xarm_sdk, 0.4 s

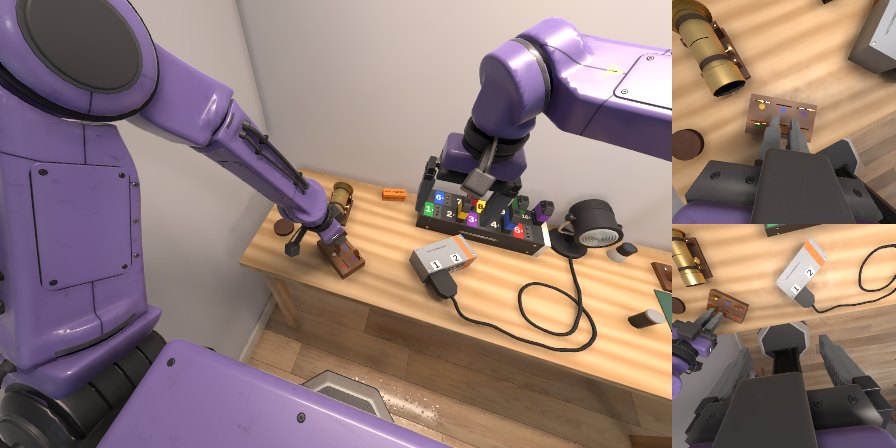R 444 -74 324, 0 0 -100, 0 -100 0, 94. L 471 133 105, 32 -25 -91, -60 -80 0, 14. Camera 120 23 651, 57 19 -80, 31 -95 0
right.set_servo_cartesian([444.0, -74.5, 324.4, -180.0, 0.1, 0.1])
right.set_gripper_position(850)
left.set_servo_cartesian([470.9, 132.5, 104.6, 179.8, -24.0, -36.7])
left.set_gripper_position(126)

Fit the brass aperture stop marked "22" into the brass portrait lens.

right.set_servo_cartesian([443.9, -74.4, 324.5, -180.0, 0.0, 0.1])
left.set_servo_cartesian([482.2, 135.3, 162.1, 179.8, -24.0, -34.2])
left.set_gripper_position(0)
